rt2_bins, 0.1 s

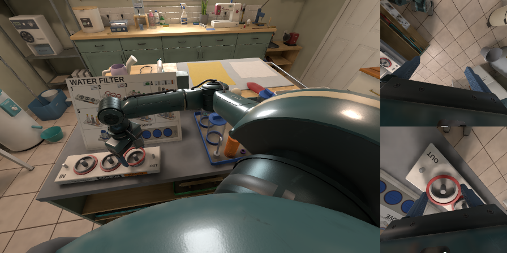R 448 -117 948, 0 0 -100, -35 94 0, 80. L 330 419 1206, 0 0 -100, 0 100 0, 110. Base. Head -45 46. Camera 87 -57 1403, 49 -49 -72, -71 -71 0

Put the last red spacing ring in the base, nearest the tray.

0 128 128 128 128 128 128 81 128 128 128 128 128 128 0 128 128 128 128 128
